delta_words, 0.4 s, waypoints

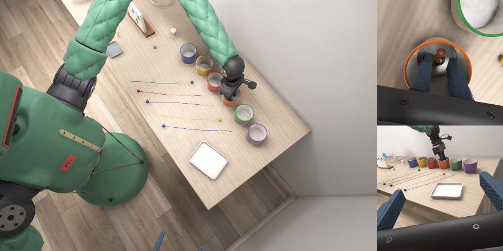R -32 756 -125, 35 7 93, 94 -4 -35, 110. L 184 937 440, 15 98 -12, -63 0 -77, 22. Camera 1781, -1 95 31, 100 1 0

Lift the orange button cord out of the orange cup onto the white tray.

R right 0 tipaway 0 L right 3 down 23 near 3 tipaway 0
